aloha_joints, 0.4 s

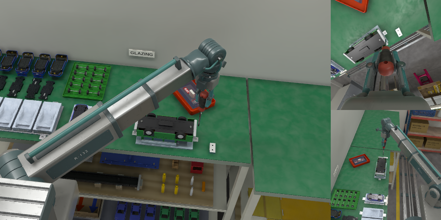R joints 50 105 124 124 0 -105 160, 487 -525 247, 0 0 -100, -50 -87 0, 28. Torso joints 599. Base. Camera -562 -425 1337, 67 2 -74, 9 -99 5
[0.877, 1.836, 0.124, 0.124, 0.000, -1.833, 2.790, 0.30, 0.599, 0.000, 0.000, 0.000]

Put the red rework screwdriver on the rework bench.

[0.984, 1.770, 0.152, 0.152, 0.002, -1.768, 2.431, 0.24, 0.599, 0.000, 0.000, 0.000]
